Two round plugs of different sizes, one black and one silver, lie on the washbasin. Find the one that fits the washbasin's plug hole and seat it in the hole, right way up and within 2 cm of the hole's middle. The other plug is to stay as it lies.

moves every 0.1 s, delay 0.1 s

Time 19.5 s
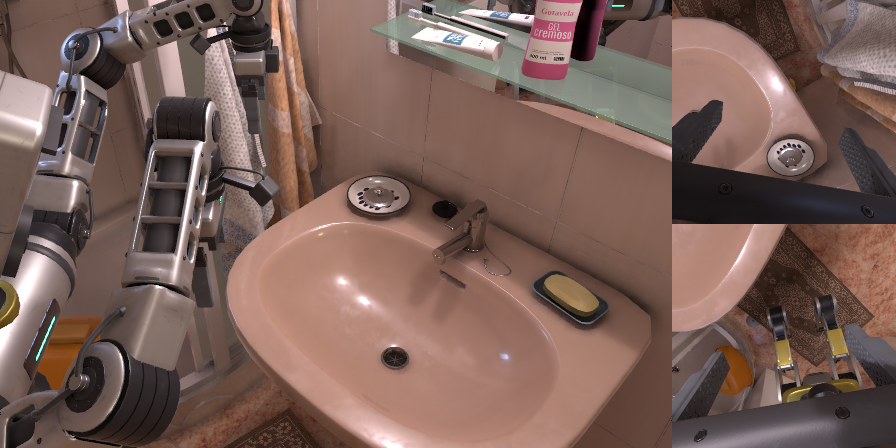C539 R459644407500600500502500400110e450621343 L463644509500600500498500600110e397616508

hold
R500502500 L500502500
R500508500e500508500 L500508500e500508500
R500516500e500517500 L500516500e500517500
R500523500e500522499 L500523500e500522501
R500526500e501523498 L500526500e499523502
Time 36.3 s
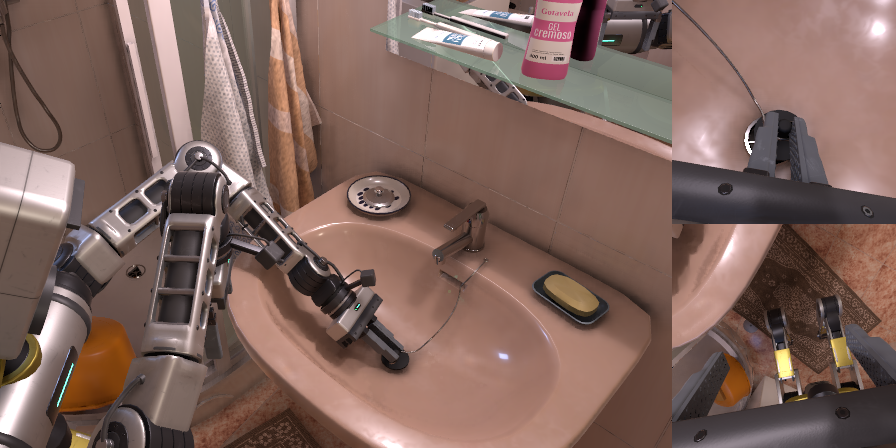C539 R458669407500600500502500400110e450647343 L527733445573556461453500412013e435669503

hold
hold
hold
hold
hold
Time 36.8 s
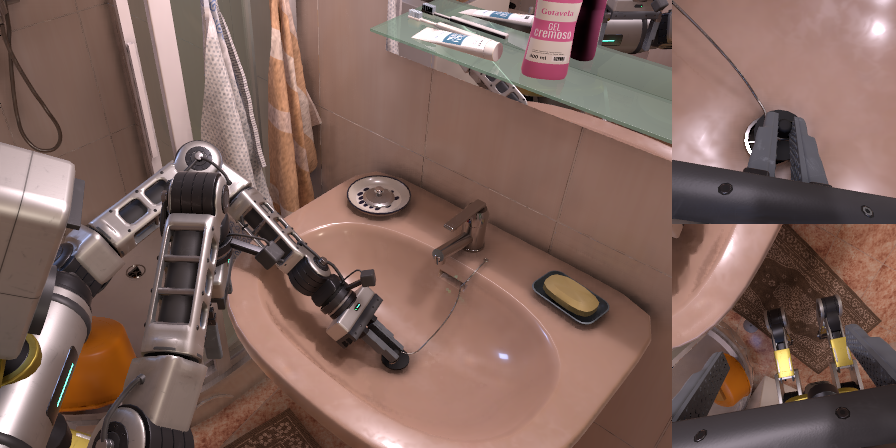C539 R458669407500600500502500400110e450647343 L527733445573556461453500412013e435669503

hold
hold
hold
hold
hold
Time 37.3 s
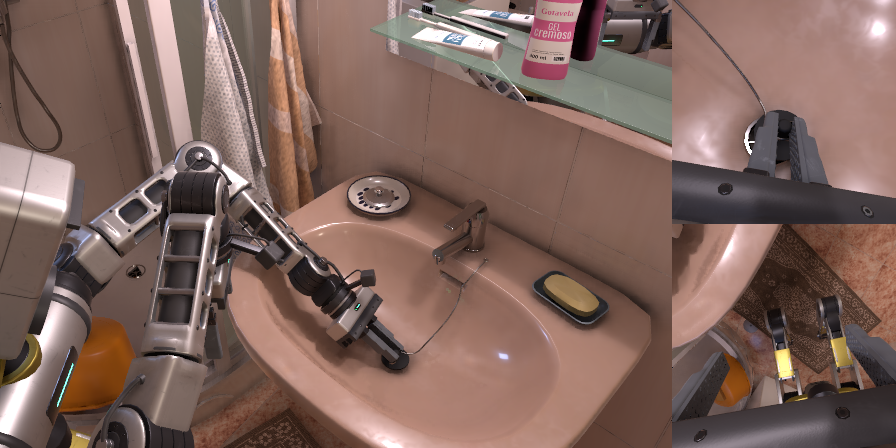C539 R458669407500600500502500400110e450647343 L527733445573556461453500412013e435669503

hold
hold
hold
hold
hold
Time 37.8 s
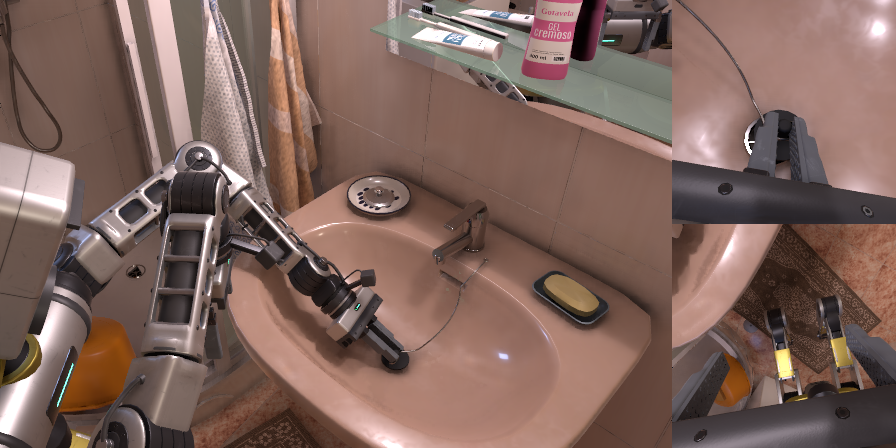C539 R458669407500600500502500400110e450647343 L527733445573556461453500412013e435669503

L499503500
L499498501
L499496504
L499496507
L500502506
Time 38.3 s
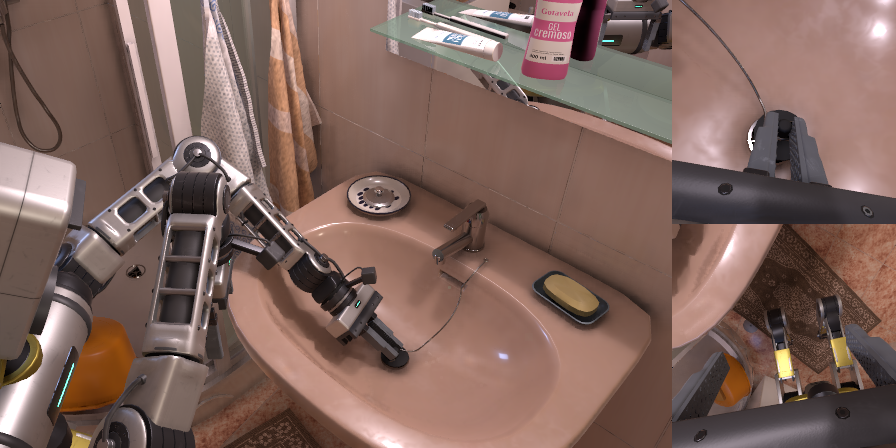C539 R458669407500600500502500400110e450647343 L527732446573557462453500412013e435666502

L500506503
L500508500
L500508500
hold
hold
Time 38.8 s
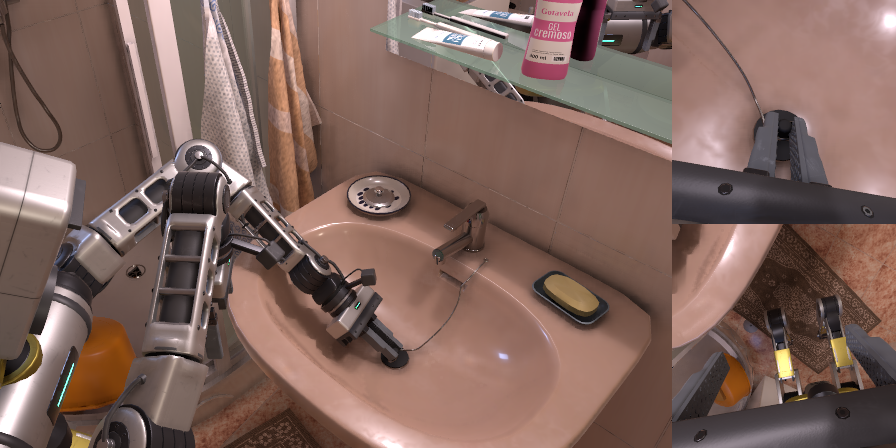C539 R458669407500600500502500400110e450646343 L527734447573557462453500412013e435668503

hold
L499503500500499501528
hold
hold
L499501498500501500500
